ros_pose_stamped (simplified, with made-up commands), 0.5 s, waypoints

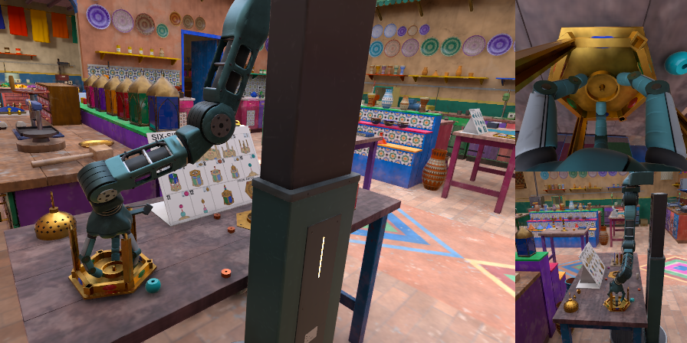R 173 327 27, 0 1 -100, -91 41 1, 51, tips 0 -32 153, 31 18 152, -29 17 153. Base. Camera -510 505 466, 71 -64 -29, -66 -75 6
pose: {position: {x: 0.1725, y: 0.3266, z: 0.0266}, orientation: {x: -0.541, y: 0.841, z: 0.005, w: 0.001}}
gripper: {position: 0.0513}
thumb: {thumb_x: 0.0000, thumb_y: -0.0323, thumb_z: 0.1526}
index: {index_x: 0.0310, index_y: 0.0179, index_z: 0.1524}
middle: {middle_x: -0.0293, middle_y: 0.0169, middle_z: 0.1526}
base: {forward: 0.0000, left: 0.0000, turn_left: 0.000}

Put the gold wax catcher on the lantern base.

pose: {position: {x: 0.1723, y: 0.3263, z: 0.0272}, orientation: {x: -0.541, y: 0.841, z: 0.007, w: -0.003}}
gripper: {position: 0.0604}
thumb: {thumb_x: 0.0000, thumb_y: -0.0390, thumb_z: 0.1527}
index: {index_x: 0.0358, index_y: 0.0207, index_z: 0.1526}
middle: {middle_x: -0.0341, middle_y: 0.0197, middle_z: 0.1528}
